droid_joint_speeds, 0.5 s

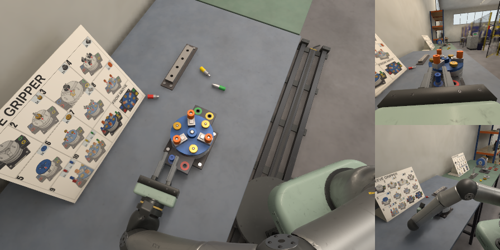R joints -92 64 -18 79 -53 98 -41, 309 455 97, 77 -64 -2, -64 -77 3, 23. Torso joints 523. Base. Camera 155 464 686, 37 -14 -92, -34 -94 1

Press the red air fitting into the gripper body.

[0.52, -0.29, 0.10, -0.54, 0.52, 0.13, -0.38, 0.76, -0.001, 0.000, 0.000, 0.000]
